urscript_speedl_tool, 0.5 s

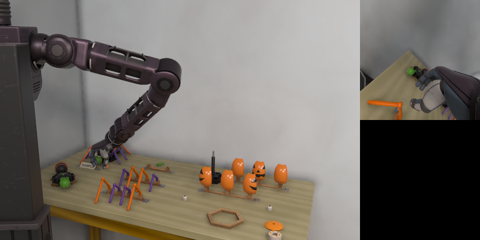R -296 485 1251, -9 98 17, -87 -16 46, 27, tips 12 20 104, 20 59 105, 5 59 105, -8 34 55, -18 33 50. Base. Camera 611, 0 24 97, 100 0 0

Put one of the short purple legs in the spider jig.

speedl(in_tool([0.000, -0.100, 0.014, -0.07, -0.05, -0.09]), a=5)
rq_move(171)
set_thumb([0.000, 0.000, 0.000])
set_index([0.000, 0.000, 0.000])
set_middle([0.000, 0.000, 0.000])
set_ring([0.000, 0.000, 0.000])
set_little([0.000, 0.000, 0.000])
set_base([0.000, 0.000, 0.000])
